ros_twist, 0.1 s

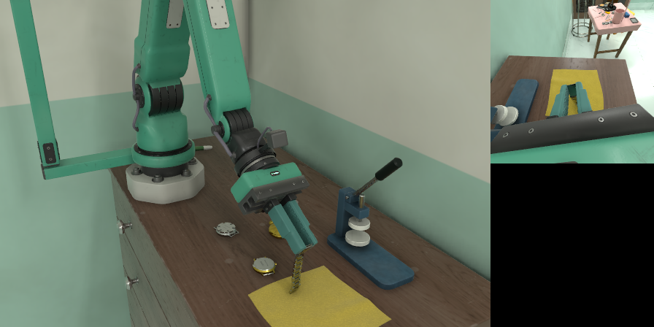R 449 69 92, 79 12 -60, 24 -96 12, 15. Camera 912 -258 465, -82 41 -40, 45 89 0

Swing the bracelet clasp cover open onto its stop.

twist: {linear: {x: 0.089, y: 0.012, z: -0.075}, angular: {x: 0.03, y: -0.18, z: 0.00}}
gripper: {position: 0.010}
